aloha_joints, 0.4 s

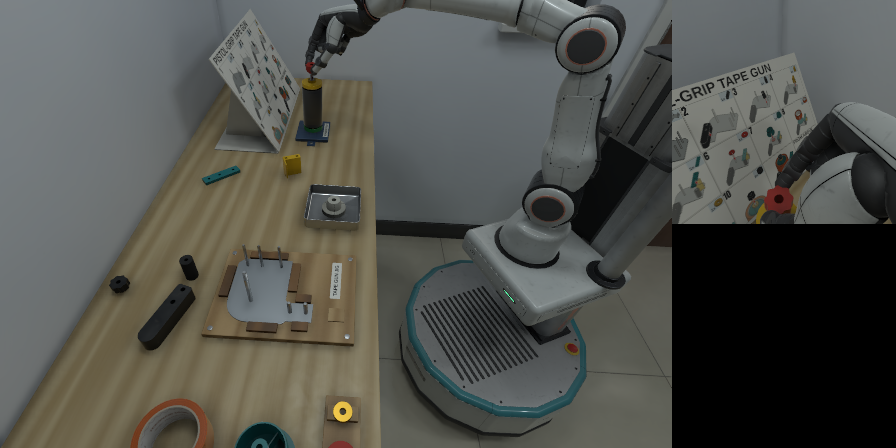R joints 54 5 86 -11 45 32, 502 -531 1066, 54 -1 -84, 3 -100 4, 13, tips 22 41 176, 22 88 177, 9 64 89, -14 61 80, -31 60 72. Torso joints 305. Base. Camera 815 475 1481, -26 -66 -70, -94 35 2
[0.950, 0.096, 1.506, -0.190, 0.786, 0.559, 0.10, 0.022, 0.041, 0.176, 0.022, 0.088, 0.177, 0.009, 0.064, 0.089, -0.014, 0.061, 0.080, -0.031, 0.060, 0.072, 0.305, 0.000, 0.000, 0.000]

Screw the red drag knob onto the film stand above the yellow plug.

[0.950, 0.096, 1.533, -0.180, 0.755, 0.567, 0.00, 0.023, 0.060, 0.171, 0.025, 0.071, 0.173, 0.009, 0.064, 0.089, -0.014, 0.061, 0.080, -0.031, 0.059, 0.073, 0.305, 0.000, 0.000, 0.000]
